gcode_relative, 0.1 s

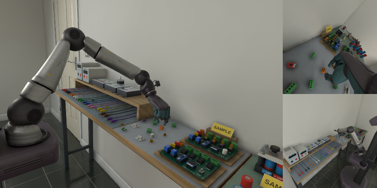R 575 -209 44, 1 -4 -100, 17 -98 5, 12, tips 15 28 124, 15 65 125, 6 43 74, -10 40 66, -21 39 60. Base. Camera -24 -720 375, 65 72 -24, 75 -66 6

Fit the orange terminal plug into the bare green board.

G91 G1 X1.6 Y-0.2 Z-5.5 A0.0 B0.0 C0.0 S11.6
